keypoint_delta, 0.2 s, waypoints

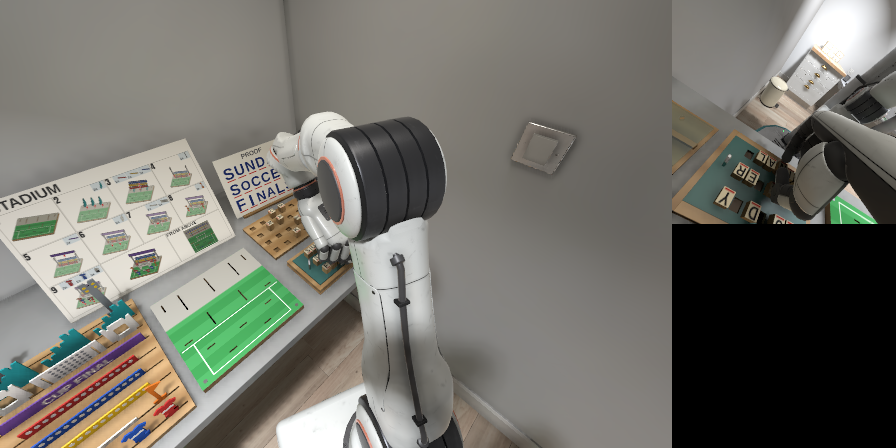R 4 598 489, 0 100 0, 70 0 -72, 3, tips 25 49 155, 25 83 157, 9 64 89, -14 60 79, -31 59 72. Camera 637, 0 70 72, 100 0 0

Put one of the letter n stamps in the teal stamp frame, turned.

R499506499504500497498500503t501507497i501494497m500500500r500500500l501500500
